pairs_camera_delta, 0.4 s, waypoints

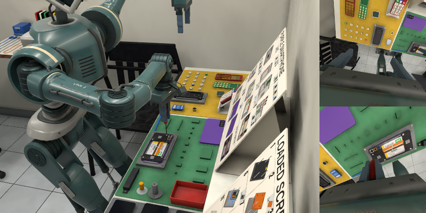R 20 37 1224, 7 86 51, -51 47 -72, 14. L 99 -331 1397, 7 86 51, -29 51 -81, 110. Base. Camera 759, -7 -86 -51

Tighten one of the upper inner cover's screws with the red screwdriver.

R: position x=+0 y=+0 z=+0 rotation rx=-3.4 ry=-44.6 rz=-26.6 grip=-14 | L: position x=+0 y=+0 z=+0 | base forward=+0 left=+0 turn_left=+0.0
